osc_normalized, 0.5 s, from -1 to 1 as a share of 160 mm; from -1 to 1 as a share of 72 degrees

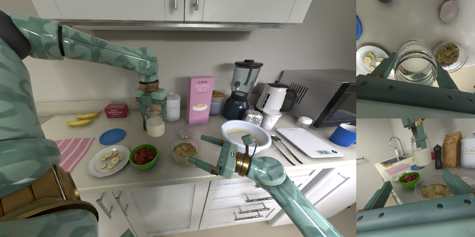R 430 190 144, -18 98 0, 98 18 0, 110. L 424 407 195, 6 2 -100, 37 -93 0, 81. Camera 149 56 454, 66 53 -53, 63 -78 0

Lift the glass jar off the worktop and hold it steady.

[0.000, 0.000, 0.000, 0.000, 0.000, 0.000, -1.00, -0.027, -0.655, -0.014, 0.000, 0.000, 0.000, -0.28]
